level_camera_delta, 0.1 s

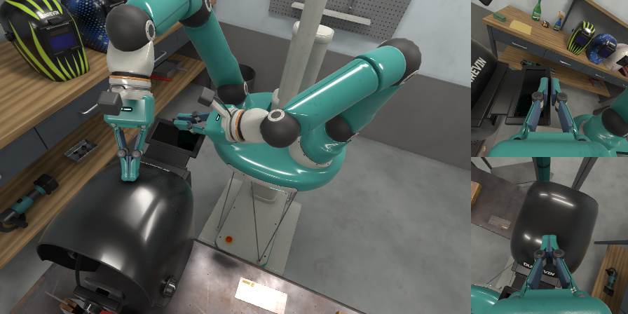R -150 379 295, -1 81 -59, -100 -5 -6, 0. L -81 402 466, -83 36 42, 30 -34 89, 5. Camera 687, 7 74 67, 100 -10 0

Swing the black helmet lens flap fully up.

R500506499501500500500 L499499499500500501524
